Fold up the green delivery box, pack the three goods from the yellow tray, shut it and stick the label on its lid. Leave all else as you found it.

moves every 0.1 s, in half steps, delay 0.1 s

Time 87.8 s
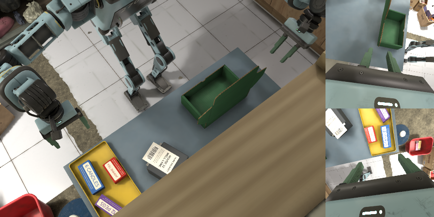C565 R410722330512598483419499441100e352702384 L588730404448577461439499580039e574702488

R464500516500506500500 L478500479500508500500 B504497515
R458500519500508500500 L474500477500508500500 B505496517
R458500519500508500500 L476500477500506500500 B505496517
R464500518500506500500 L478500479500504500500 B504497516
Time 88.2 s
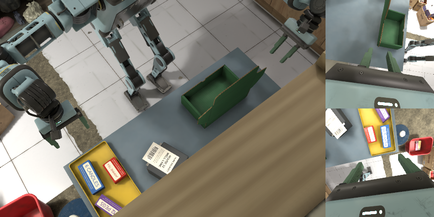C565 R410722330511598483419499441100e349698385 L588730404448576462440499580039e572701486

R472500513500504500500 L483500486500504500500 B503498512
R483500508 L493500493 B502498507
hold
hold
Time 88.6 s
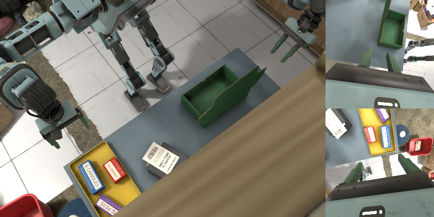C565 R410722329512598483419499441100e348695385 L588730404448576461439499579039e571701486

hold
hold
L500500500
hold
hold
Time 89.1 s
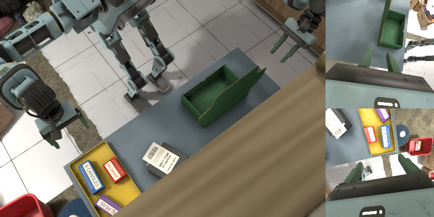C565 R410722329512598483419499441100e348695385 L588730404448577461439499580039e571701486

hold
R501516494500500500497
R500536484498502500488
R499562472498504498500
R498582464496504496490
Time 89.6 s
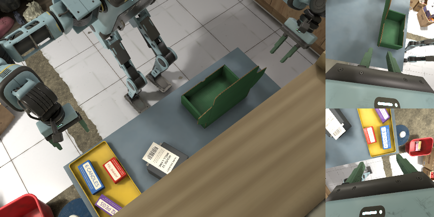C565 R410728327512598482419499442088e348695385 L588730404448576461439499580039e571701486

R497596457496504498500
R497598455496504498491
R501600456494504495500
R501590460494504495496
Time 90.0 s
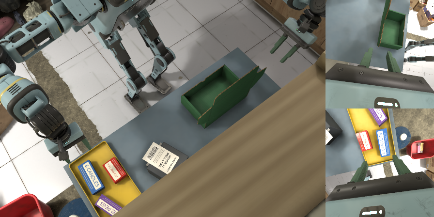C565 R410748318513597480417500444069e349697384 L588730404448577461439499579039e571701486

R499570470
R498544480498502500500
R499522490498502500500
R500506496
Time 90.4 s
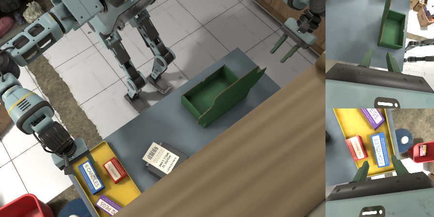C565 R410762312514596477416500446065e352700382 L588730404448577461439499580039e571701486

hold
hold
R505518492
R510538485
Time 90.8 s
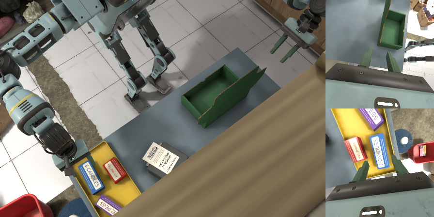C565 R410763311515596477416500446065e352700381 L588730404448576461439499580039e571701486

R512550481
R512552481
R507546489
R502540496
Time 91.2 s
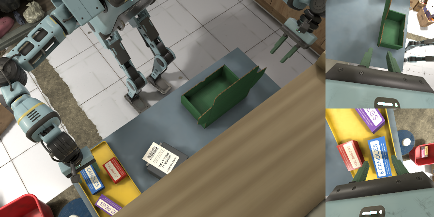C565 R412774308515596477416500446065e356706378 L588730404448577462439499580039e571701486

R500532498
R500530500
R500518500
hold
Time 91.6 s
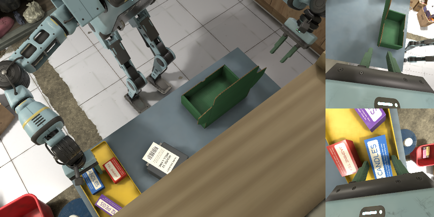C565 R412780307515596477416500446065e357708377 L588730404448577461439499580039e571701486

hold
R500498500500502500495
R500500500
hold
hold
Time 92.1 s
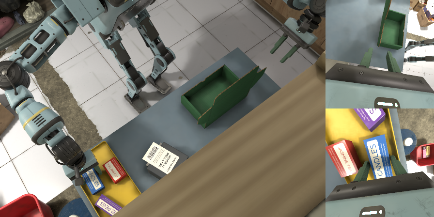C565 R412780307514596477415500447060e357708377 L588730404448576461439499580039e571701486

R500500500500500500489
hold
R500500500500500500493
hold
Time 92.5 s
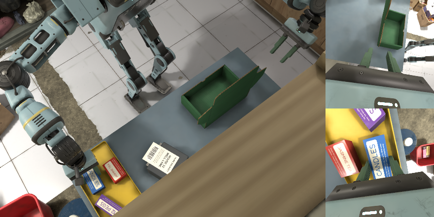C565 R412780307514596477415500447050e357708377 L588730404448576461439499580039e571701486

hold
R500500500500500500490
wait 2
R500480500
R502458502
R509436507
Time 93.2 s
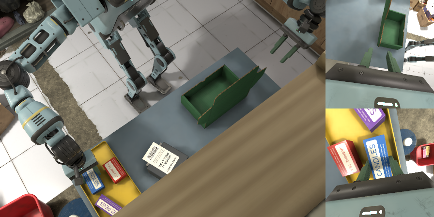C565 R412776308514596477415500447049e356706378 L588730404448577462439499580039e571701486

R521422514
R533412526
R548408538
R567426552500498500500
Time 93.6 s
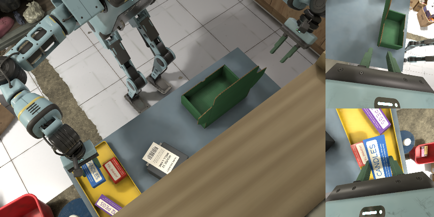C565 R419757313514596476415499447049e355703378 L588730404448577461439499580039e571701486

R582448560500496500500
R592472563500496500500e535516474
R595490565500496500500
R597496567500496498500
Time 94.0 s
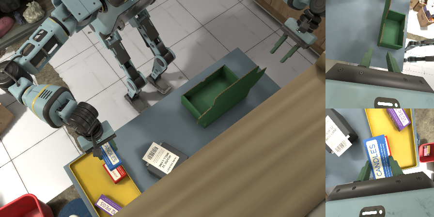C565 R439750327515596476417499445049e362707373 L588730404448577462439499580039e571701486

R597498569502494498500
R595498569
R595498567500496500500
R597498567500494500500
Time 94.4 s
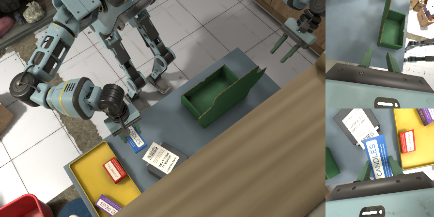C565 R459750342516596478419500442049e377714366 L588730404448577462439499580039e571701486

R597498567
R597498569500496500500e599520479
R597498569500496500500
R597498565500496500500
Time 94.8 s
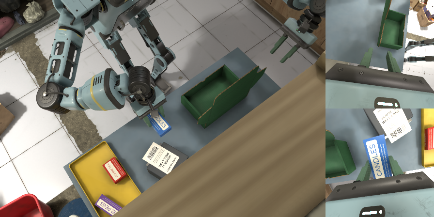C565 R481750356516596478420500439049e399720362 L588730404448577462439499580039e571701486

R595502565
R595502565e606496504
R599502566e604482508
R598502563e605490518
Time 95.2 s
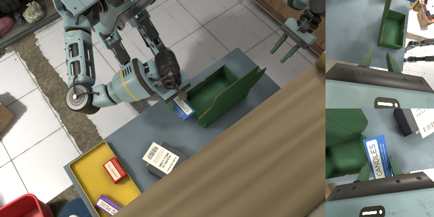C565 R502750370516596478421500439049e423720363 L588730404448577462439499580039e571701486

R597504565e602484524
R598504563e598472527
R598504563
R598504563
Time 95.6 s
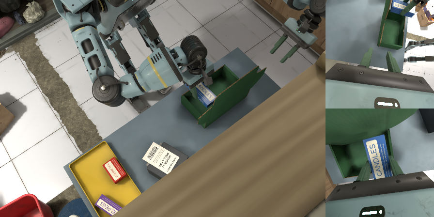C565 R524751384516596479421500439049e445716369 L588730404448577462439499580039e571701486

R594504561
R579514547
R562524535
R544530517
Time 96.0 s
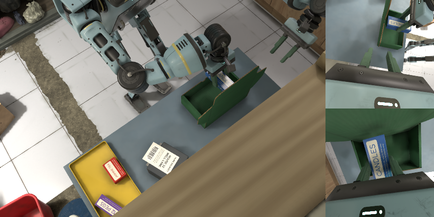C565 R541754395516596478421500439049e462716380 L588730404448577461439499580039e571701486

R529532507
R514520502
R504506500
hold
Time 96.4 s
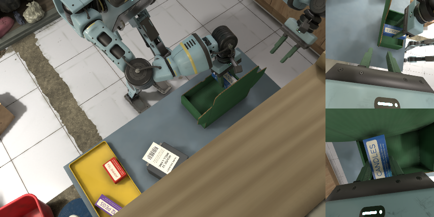C565 R546759396517596479421500439049e465718383 L588730404448577461439499580039e571701486

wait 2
R502516498e500500500
R502534498
R502548498
R500556498
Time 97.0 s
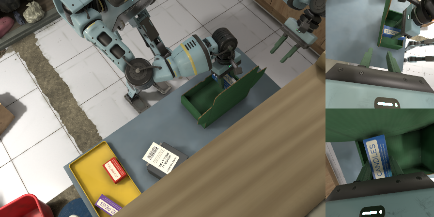C565 R546764396517596479421500439049e464720384 L588730404448576461439499580039e571701486

R500558500
R500554500
R500540500
R500528500
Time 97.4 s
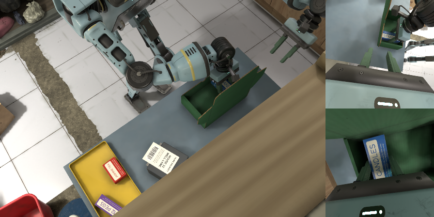C565 R546776395517596479421500439049e463726385 L588730404448577461439499580039e571701486

R500522500
R500520500498500500514
hold
R500504500500500500500
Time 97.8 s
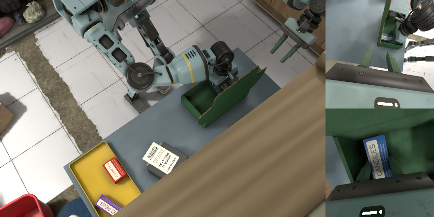C565 R546781395517596478421500439063e463728386 L588730404448577461439499580039e571701486

R500500500500500500495
hold
hold
hold
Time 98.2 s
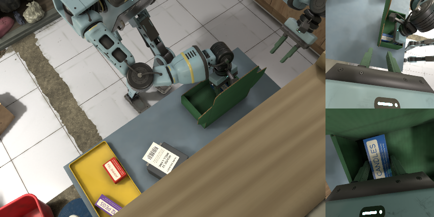C565 R546781395517596478421500439058e463728386 L588730404448576461439499580039e571701486

hold
R500480500
R500458500e501474490
R500440500
R496430500
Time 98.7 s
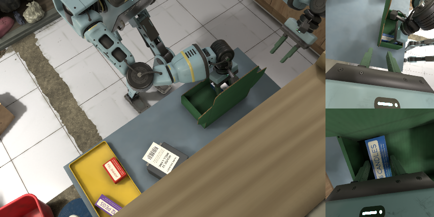C565 R546775395517596478421500439058e464724384 L588730404448576461439499580039e571701486

R488410497500498500500
R475402491500496500500
R443430469500490498500e449470450
R413466448498484498500e411488432
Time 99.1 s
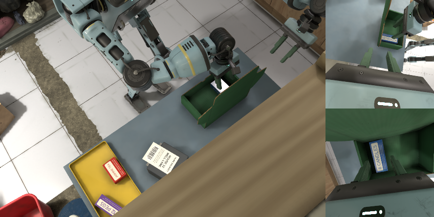C565 R542756394518596478423500436058e459716378 L588730404448576461439499580039e571701486

R397486434496482496500e389502431
R397492436496482496504e382504440
R396494438496482498500e377500450
R394494438496480498500
